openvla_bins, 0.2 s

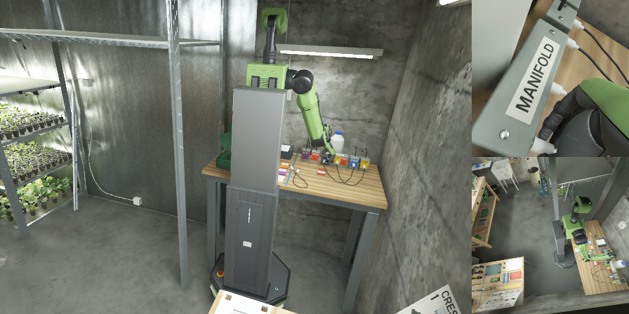R 595 26 1896, -29 81 51, 83 48 -27, 13, tips 15 31 124, 24 59 125, 7 60 126, -10 40 66. Base. Camera 1688, 4 -92 -40

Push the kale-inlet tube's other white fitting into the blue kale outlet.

128 128 128 128 128 128 0 128 131 127 127 128 127 128 126 127 128 128 128 128 128 128
